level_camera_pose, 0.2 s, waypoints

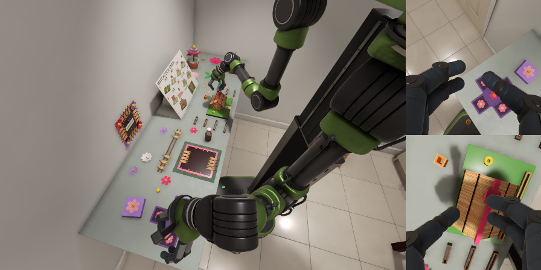R 134 781 1015, 3 99 14, 99 -4 12, 31, tips 0 -25 146, 12 24 147, -12 23 147. L -66 514 60, -42 85 -31, -59 0 81, 20, tips 0 19 145, 12 -18 147, -12 -18 147. Base. Camera 935, 4 79 61, 100 -5 0
R534695504503599514599496512031t500500500i500500500m500500500 L484629265458585469441500581020t500500500i500500500m500500500 B500500500

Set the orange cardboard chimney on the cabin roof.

R531695507497598520595497530031t500501500
